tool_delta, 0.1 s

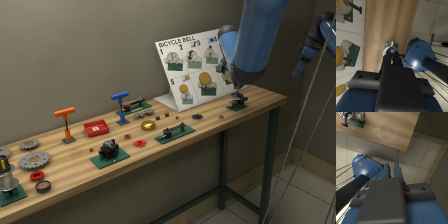R 505 469 1306, -30 94 16, 45 0 89, 14. L 268 500 1291, 26 94 20, 60 0 -80, 11. Base. Camera 603, -2 43 90, 100 4 0

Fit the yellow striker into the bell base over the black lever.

R500500500 L499500502500500500489 B500500500
